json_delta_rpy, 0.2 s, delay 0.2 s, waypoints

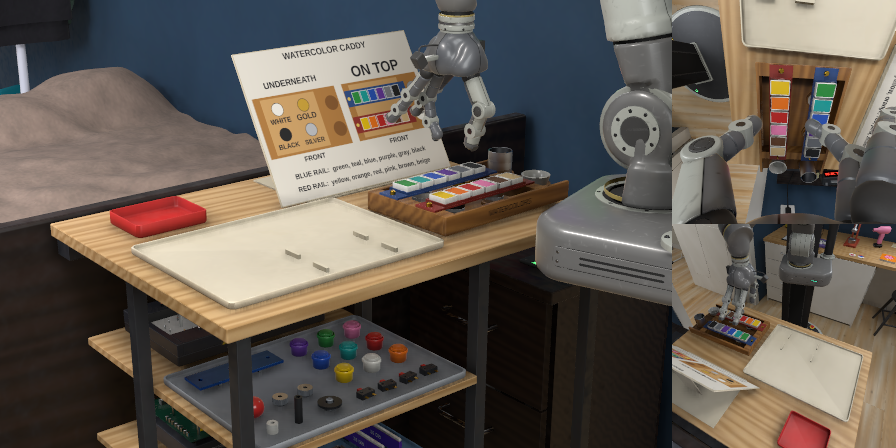R 475 -183 160, 1 0 -100, 97 -26 1, 59, tips 0 -42 176, 30 123 158, 0 40 178, -30 125 157. Camera -444 1458 639, 55 -77 -33, -82 -58 -1

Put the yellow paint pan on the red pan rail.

{"arm": {"position": {"x": -3.2, "y": -44.0, "z": 34.7}, "rotation": {"roll": 0.0, "pitch": 0.4, "yaw": 0.8}, "thumb": {"thumb_x": 0.0, "thumb_y": -0.2, "thumb_z": -0.1}, "index": {"index_x": 0.0, "index_y": 2.7, "index_z": -2.7}, "middle": {"middle_x": 0.0, "middle_y": -0.1, "middle_z": -0.2}, "ring": {"ring_x": 0.0, "ring_y": 0.5, "ring_z": 0.2}}}
